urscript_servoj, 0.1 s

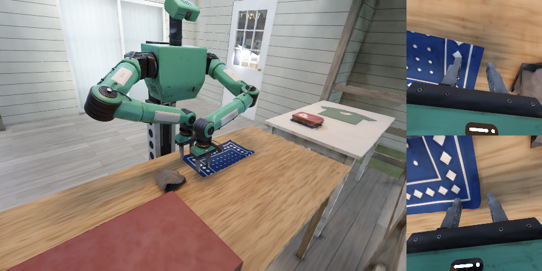R joints 78 42 -112 128 -117 70 -86, 378 -143 843, -1 5 -100, -4 -100 -5, 47. L joints 74 -4 -100 77 -104 82 82, 512 -147 841, 0 6 -100, -3 -100 -6, 46. Torso joints 682. Base. Camera 1084 -690 1391, -66 61 -44, 65 75 7
servoj([1.3648, 0.7323, -1.9605, 2.2392, -2.0334, 1.2164, -1.4945]) # right
rq_move(146) # right
servoj([1.2919, -0.0777, -1.7376, 1.3388, -1.8210, 1.4332, 1.4363]) # left
rq_move(148) # left
set_torso([0.682])
set_base([0.000, 0.000, 0.0000])

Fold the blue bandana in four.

servoj([1.3568, 0.7341, -1.9652, 2.2323, -2.0426, 1.2099, -1.4985]) # right
set_base([0.000, 0.000, -0.0003])
